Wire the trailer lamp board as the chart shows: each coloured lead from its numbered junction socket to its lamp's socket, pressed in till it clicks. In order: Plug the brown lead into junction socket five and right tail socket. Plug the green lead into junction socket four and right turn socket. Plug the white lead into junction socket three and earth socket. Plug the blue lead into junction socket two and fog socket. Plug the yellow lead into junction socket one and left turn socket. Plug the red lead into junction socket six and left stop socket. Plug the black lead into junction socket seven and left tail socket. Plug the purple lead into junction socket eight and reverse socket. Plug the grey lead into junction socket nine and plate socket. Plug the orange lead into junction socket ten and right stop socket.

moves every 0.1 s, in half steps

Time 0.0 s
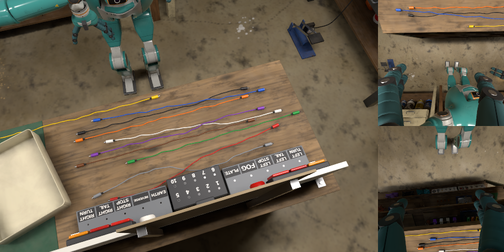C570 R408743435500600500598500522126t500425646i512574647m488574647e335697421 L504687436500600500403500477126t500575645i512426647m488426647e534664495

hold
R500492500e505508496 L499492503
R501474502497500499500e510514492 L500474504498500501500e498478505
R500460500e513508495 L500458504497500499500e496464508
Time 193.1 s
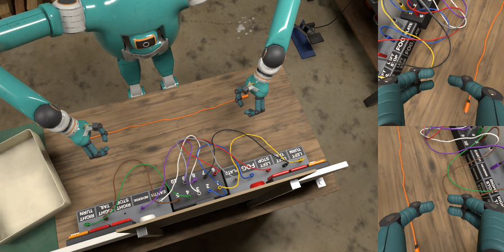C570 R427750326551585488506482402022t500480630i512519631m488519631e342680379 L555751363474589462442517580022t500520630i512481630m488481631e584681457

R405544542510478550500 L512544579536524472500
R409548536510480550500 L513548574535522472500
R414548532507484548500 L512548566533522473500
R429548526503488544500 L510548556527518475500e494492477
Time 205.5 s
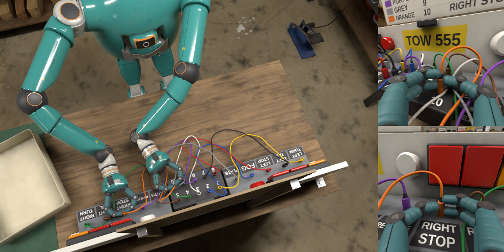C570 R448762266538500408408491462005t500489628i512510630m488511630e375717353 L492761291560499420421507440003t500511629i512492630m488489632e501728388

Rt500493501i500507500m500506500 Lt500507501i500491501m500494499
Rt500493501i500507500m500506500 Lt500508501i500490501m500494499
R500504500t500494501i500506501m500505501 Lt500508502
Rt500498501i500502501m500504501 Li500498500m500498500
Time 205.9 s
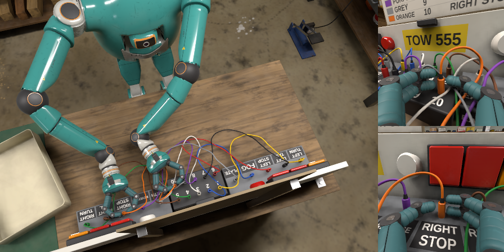C570 R448761266538500408408492462018t500482629i512517630m488517630e376717353 L492761291561499420421507440018t500518629i512483630m488483630e501728388

Lt500504501
R498506501t500501500 L497502499m500501500
R496506501 L497504499
Lt500501501
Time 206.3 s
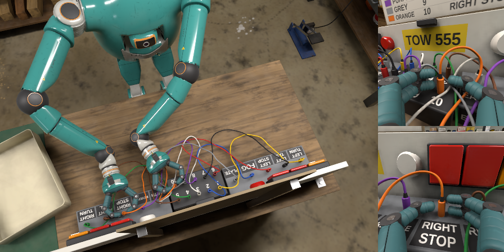C570 R448762266538500408408491462019t500481629i512518631m488519631e375717353 L492762290561499420421507440021t500521629i512483630m488483630e500729388

Lt500500501
Rm500499500 Lt500499501
R499504498
R496504506t500498500i500501500m500501500 L496502506t500501500i500498500m500498500
R491504522m500502500 L485504518
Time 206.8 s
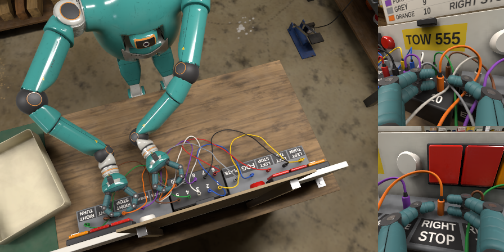C570 R447762267538500408408491462020t500481629i512518631m488518631e375717353 L491762291560500420421507440021t500520630i512482630m488482630e500729388

R485502535 L478502527501502502500
R482498539502496499500m500502500 L479494529501508502500
R481488535504490500500 L487480522501520504500
R485478529509480501500 L497466510502536506500t500499499
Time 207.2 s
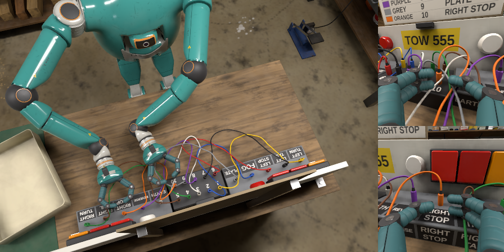C570 R444760274543503410410492457022t500480629i512519631m488520631e368714355 L487760297551502414414505449023t500521630i512481630m488481630e507724386

R487470524511474502500e452456520 L507456502501548508500
R485468523513470506500m500499500e450452525 L512454504500554511500
R484468525514468510500e449454530 L514456510499558513500
R482468526516470513500 L516454520495560517500
